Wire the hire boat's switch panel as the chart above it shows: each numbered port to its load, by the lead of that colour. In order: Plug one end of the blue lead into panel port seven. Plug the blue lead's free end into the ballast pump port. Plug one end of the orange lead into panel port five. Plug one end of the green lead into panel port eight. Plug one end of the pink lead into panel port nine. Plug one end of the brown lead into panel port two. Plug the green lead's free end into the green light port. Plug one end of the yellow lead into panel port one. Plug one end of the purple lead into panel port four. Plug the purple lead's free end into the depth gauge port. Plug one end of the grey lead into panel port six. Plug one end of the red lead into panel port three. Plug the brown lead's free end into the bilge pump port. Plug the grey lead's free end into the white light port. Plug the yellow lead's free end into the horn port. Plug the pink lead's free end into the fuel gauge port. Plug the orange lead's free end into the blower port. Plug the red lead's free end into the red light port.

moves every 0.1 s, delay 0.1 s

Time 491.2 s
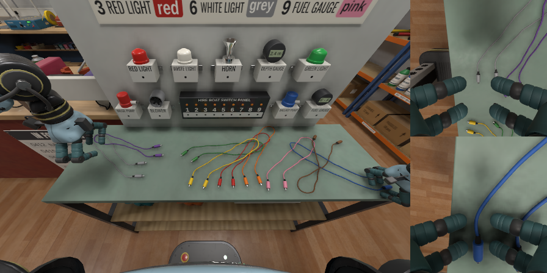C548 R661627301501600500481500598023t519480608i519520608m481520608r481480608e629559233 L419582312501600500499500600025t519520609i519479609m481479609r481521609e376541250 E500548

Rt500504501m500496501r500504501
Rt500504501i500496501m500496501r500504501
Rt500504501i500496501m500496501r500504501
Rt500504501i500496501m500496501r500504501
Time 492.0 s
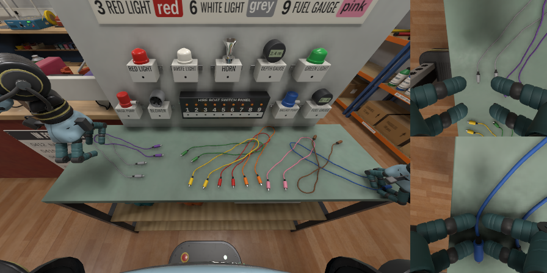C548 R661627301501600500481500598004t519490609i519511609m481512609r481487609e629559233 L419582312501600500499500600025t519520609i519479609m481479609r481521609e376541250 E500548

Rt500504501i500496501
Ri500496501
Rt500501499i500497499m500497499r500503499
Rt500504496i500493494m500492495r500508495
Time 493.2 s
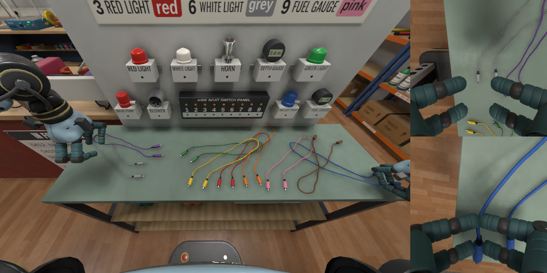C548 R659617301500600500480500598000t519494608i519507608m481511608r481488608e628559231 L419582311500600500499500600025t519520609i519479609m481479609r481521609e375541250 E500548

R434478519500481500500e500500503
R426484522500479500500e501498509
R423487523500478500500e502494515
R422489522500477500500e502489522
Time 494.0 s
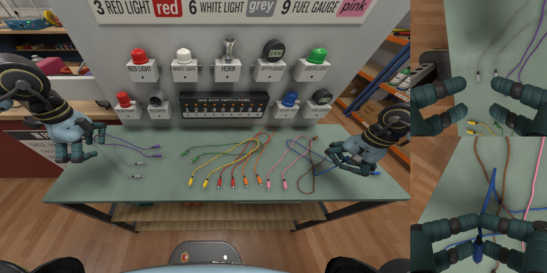C548 R618605314502600501441501581000t519494608i519507608m481511608r481488608e629554239 L419582311500600500499500600025t519520609i519479609m481479609r481521609e375541250 E500548

R423489523500477501500
R423489523501476502500
R423488523501476502500e479471555
R423488523501476502500e472469556
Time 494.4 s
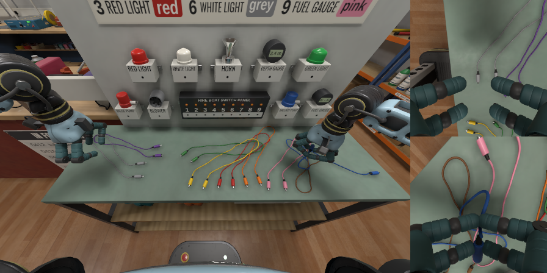C548 R589600323502600501420501560000t519494608i519507608m481511608r481488608e626546256 L419582311500600500499500600025t519520609i519479609m481479609r481521609e375541250 E500548

R423488523501478501500e465470557
R423489524501479501500
R424489524501479501500
R426490525501478501500
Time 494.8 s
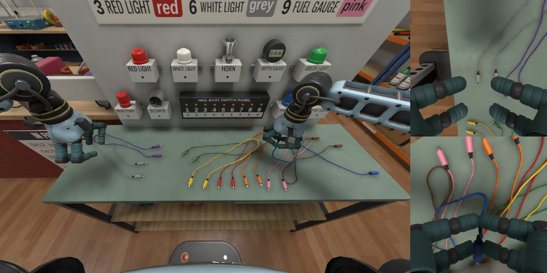C548 R566597330502600502408501540000t519494608i519507608m481511608r481488608e615536275 L419582311500600500499500600025t519520609i519479609m481479609r481521609e376541250 E500548

R439495527501478501500
R455503531501480501500
R475511534501483502500
R489515535501486502500
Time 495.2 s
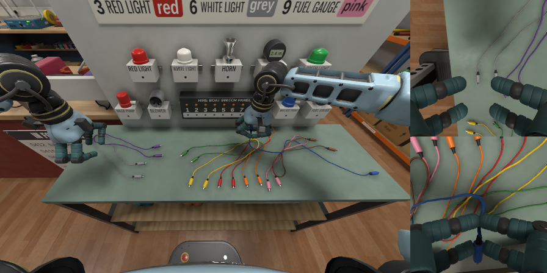C548 R542595340501600502401501513000t519494608i519507608m481511608r481488608e600533290 L419582311500600500499500600025t519520609i519479609m481479609r481521609e376541250 E500548

R498513530501490501500
R501509522
R501504512
hold
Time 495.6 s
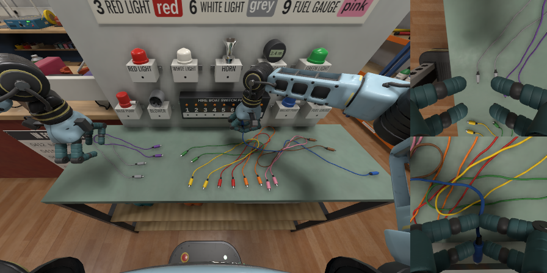C548 R539599351500600502400500500000t519494608i519507608m481511608r481488608e593536295 L419582311500600500499500600025t519520609i519479609m481479609r481521609e376541249 E500548

hold
hold
hold
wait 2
R502499500
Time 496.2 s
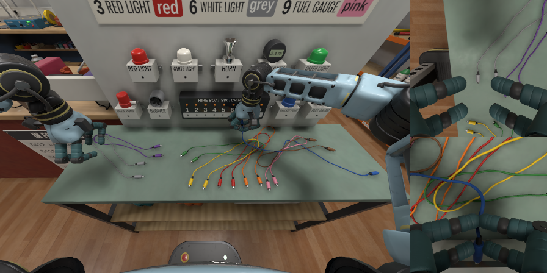C548 R539600352500600503400500499000t519494608i519507608m481511608r481488608e592536296 L419582311501600500499500600025t519520609i519479609m481479609r481521609e376541249 E500548

hold
hold
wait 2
R500498502500498500500t500509493i500486489m500486490r500514490
R501497506500497500500i500486488m500486489r500514489
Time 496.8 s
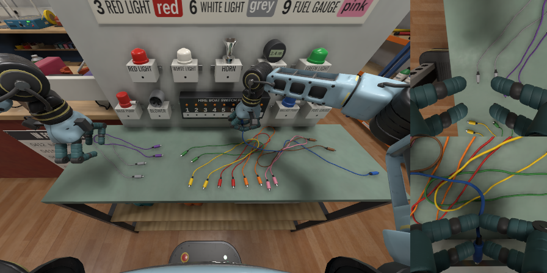C548 R539599353500600503400500499000t519494608i519507608m481511608r481488608e592536296 L419582311500600500499500600025t519520609i519479609m481479609r481521609e376541249 E500548

R501497511500496500500t500510492m500485488
R501497513500496500500r500515488
R500498514
R500499513
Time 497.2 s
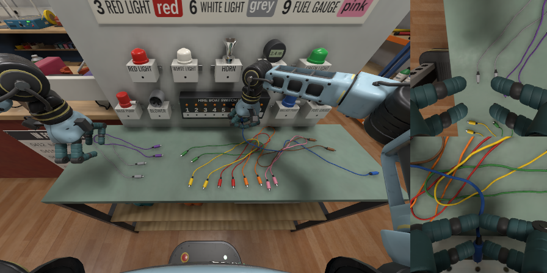C548 R539599356500600503400500495000t519495608i519507608m481511608r481489608e590537297 L419582311500600500499500600025t519520609i519479609m481479609r481521609e376541249 E500548

R500500512
R500501512i500485487
R500501512
hold
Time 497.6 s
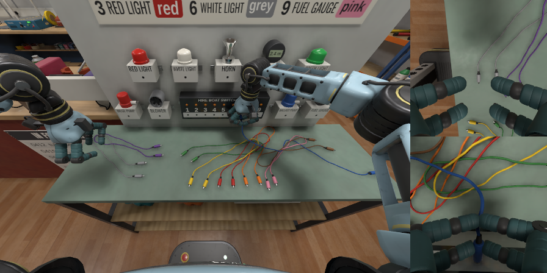C548 R539598360500600503400500494000t519495608i519507608m481511608r481489608e587538300 L419582312500600501499499600025t519520609i519479609m481479609r481521609e376541251 E500548

R501501504
R501501500
R501501497
R500500495
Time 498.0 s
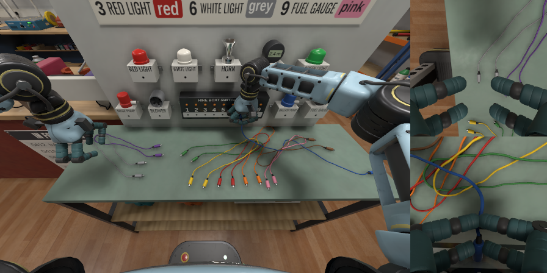C548 R539598362500600504400500494000t519495608i519506608m481511608r481489607e586538300 L419582312500600500499500600025t519520609i519479609m481479609r481521609e376541251 E500548

R500500495
hold
hold
hold
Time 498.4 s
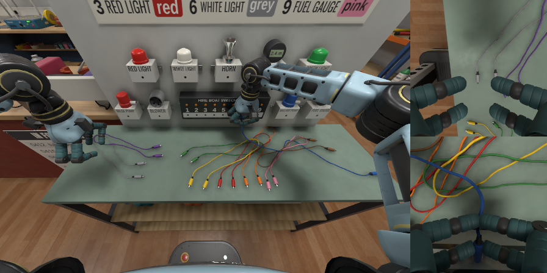C548 R539598359500600503400500494000t519495608i519506608m481510608r481489607e587537298 L419582311500600500499500600025t519520609i519479609m481479609r481521609e376541249 E500548

Rt500508493i500488489m500488490r500513490
R500499498t500499498i500497496m500496496r500505496
Rt500489500i500509500m500506500r500495500
R500500499t500487501i500514501m500510501r500491501
Rt500485502i500515502m500510502r500490502
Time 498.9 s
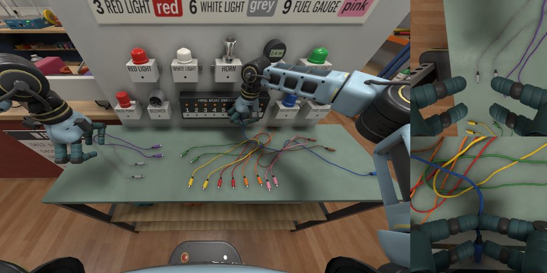C548 R539598359500600503400500494000t519492607i519508607m481512608r481488608e587537298 L419582311500600500499500600025t519520609i519479609m481479609r481521609e376541249 E500548

R501499499t500492501i500509501
R501495497t500497501m500503501r500497501
R501489493500501500500
R503482482500507500500t500501500r500501500
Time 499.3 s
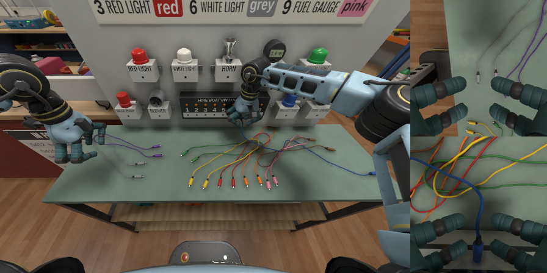C548 R539598360500600503400500494026t519478609i519521609m481521609r481479609e587537298 L419582311501600500499500600025t519520609i519479609m481479609r481521609e376541249 E500548

R506478469499514500500m500499500
R512478453498524501500e530483478
R519481443497530501500
R533488444497527501500
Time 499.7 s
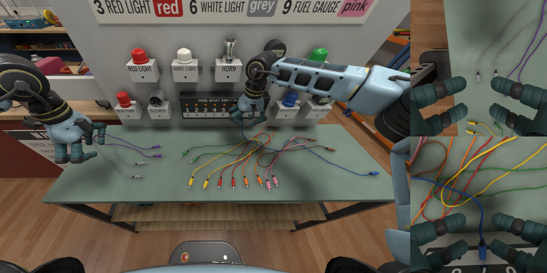C548 R541592351500600502400500508026t519479609i519521609m481521609r481479609e594533294 L419582311501600500499500600025t519520609i519479609m481479609r481521609e376541249 E500548

R548497452497519500500i500499500
R563505465498515500500
R572511475498515500500
R576514480498519500500
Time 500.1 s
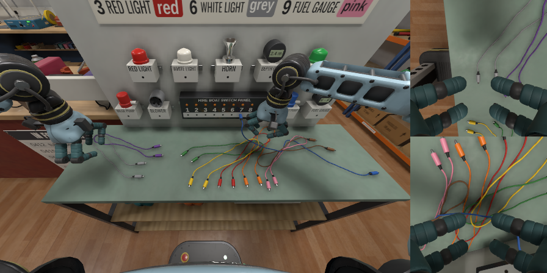C548 R554589335500600501406499534025t519479609i519521609m481520609r481480609e610532281 L419582311501600500499500600025t519520609i519479609m481479609r481521609e376541250 E500548

R577515482498521500500
R578515482499523499500
R578516482499524499500
R578516482499524498500
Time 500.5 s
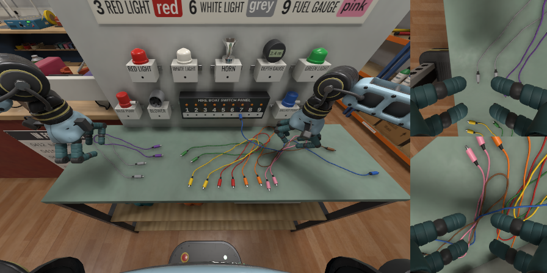C548 R576593330498600500414499552025t519479609i519520609m481520609r481480609e622541264 L419582311501600500499500600025t519520609i519479609m481479609r481521609e375541250 E500548

R578516483499522499500
R578516483499520499500
R579515483500518499500
R579515482500518498500
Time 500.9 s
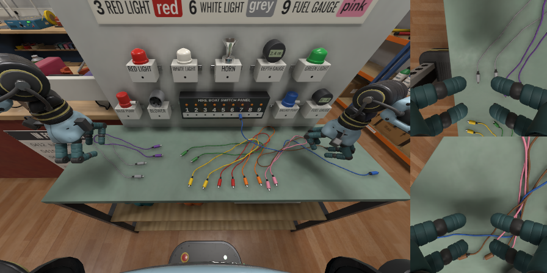C548 R606599324498600500433499574025t519479609i519520609m481520609r481480609e628549250 L419582311501600500499500600025t519520609i519479609m481479609r481521609e375541250 E500548

R580515482500517498500
R580515482499517498500
R580516483499517498500
R578517483500517499500
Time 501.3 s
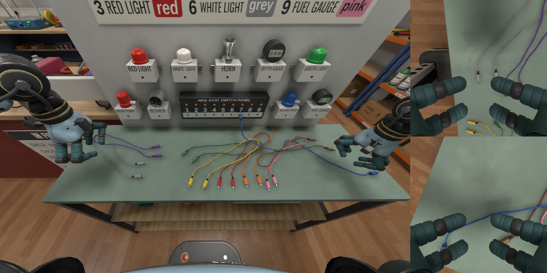C548 R633605319499600500449499586025t519479609i519520609m481520609r481480609e629552242 L419582311501600500499500600025t519520609i519479609m481479609r481521609e375541250 E500548

R573520484500516499500
R559529486500513498500
R542537490500509498500
R523537494500505498500
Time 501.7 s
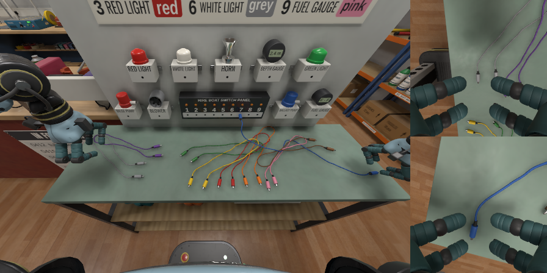C548 R657612314498600500466500594025t519479609i519520609m481520609r481480609e628552244 L419582311500600500499500600025t519520609i519479609m481479609r481521609e375541250 E500548

R510529497
R503517498
hold
R500502498
